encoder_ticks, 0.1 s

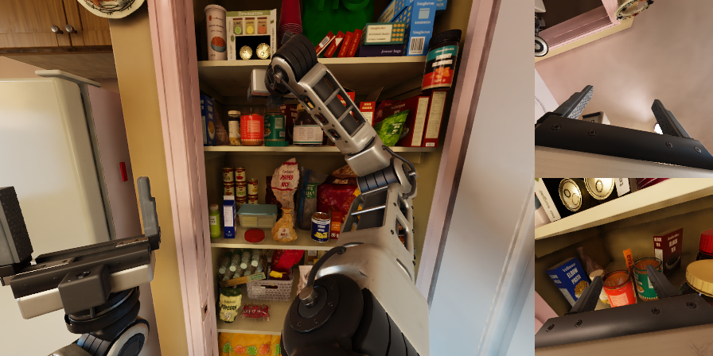R joints 50 112 6 107 -128 87 -136, 271 -595 1429, 57 -82 -7, -82 -57 0, 77. L joints 77 -22 -95 67 79 95 132, 332 -193 1253, 0 0 100, 67 75 0, 103. Torso joints 383. Camera 73 -87 1311, 34 -92 -21, -94 -35 0
2615,3328,2122,3263,594,3035,496,77,2927,1802,962,2812,2948,3130,3549,103,383

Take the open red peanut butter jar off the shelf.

2638,3295,2106,3277,603,3014,482,77,2927,1802,963,2812,2948,3130,3549,103,383
